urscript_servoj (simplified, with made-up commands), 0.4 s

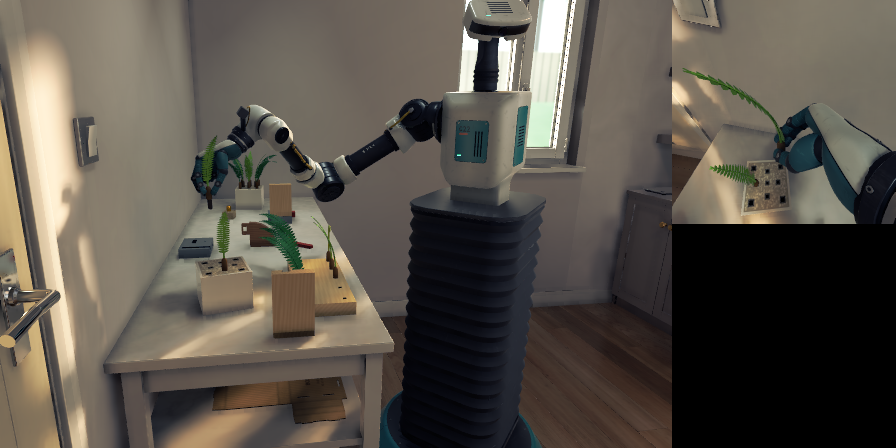R joints 32 46 102 27 -86 67, 560 -484 1056, 40 25 -88, 58 -81 3, 8, tips 15 34 124, 24 56 126, 6 58 125, -10 43 56, -22 42 51. Torso joints 330. Base. Camera 1282 418 1269, -79 -56 -26, -58 81 1
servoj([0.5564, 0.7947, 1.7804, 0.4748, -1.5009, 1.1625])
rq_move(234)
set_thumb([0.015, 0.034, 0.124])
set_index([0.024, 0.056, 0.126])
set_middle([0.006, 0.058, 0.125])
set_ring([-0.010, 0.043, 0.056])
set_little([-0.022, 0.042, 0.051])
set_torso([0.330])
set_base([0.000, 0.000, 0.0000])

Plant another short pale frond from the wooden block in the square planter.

servoj([0.5550, 0.8282, 1.7216, 0.6437, -1.4186, 1.0228])
rq_move(255)
set_thumb([0.015, 0.042, 0.122])
set_index([0.023, 0.052, 0.124])
set_middle([0.006, 0.052, 0.123])
set_little([-0.022, 0.042, 0.050])
set_base([0.000, 0.000, 0.0001])
